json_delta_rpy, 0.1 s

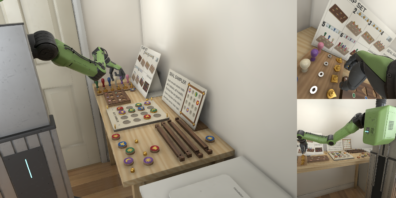R 461 -603 92, 0 1 -100, -37 -93 -1, 46, tips 15 16 125, 23 77 126, 6 77 125, -10 40 66. Base. Camera -1015 -132 561, 83 -40 -39, -46 -89 -7

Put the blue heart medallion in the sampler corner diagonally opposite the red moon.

{"arm": {"position": {"x": -9.1, "y": -11.2, "z": -3.0}, "rotation": {"roll": 0.0, "pitch": 0.3, "yaw": -3.8}}}
